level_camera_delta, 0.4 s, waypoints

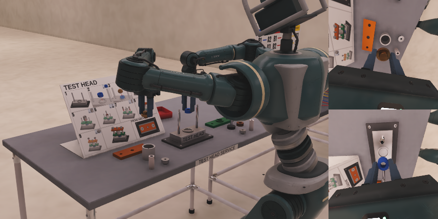R 104 486 1583, 0 100 0, 80 0 -60, 28. L -66 443 1390, 0 100 0, 67 0 -74, 35. Base. Camera 628, 0 30 95, 100 0 0

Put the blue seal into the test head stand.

R501565501500500500472 L500500500500500500465 B500500500
